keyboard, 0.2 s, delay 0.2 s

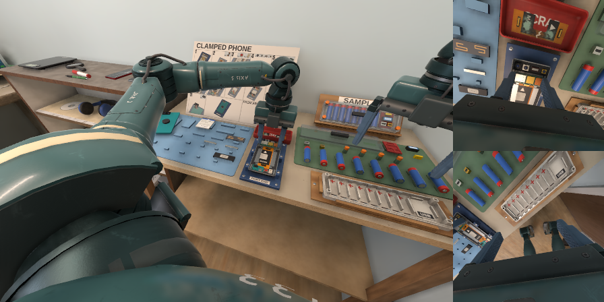R 309 209 244, 0 100 0, 67 0 -74, 110. L 139 336 450, 0 100 1, 94 0 -34, 52. Base. Head 48 40. Camera 384, 0 64 77, 100 0 0

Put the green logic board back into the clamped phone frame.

L> x3
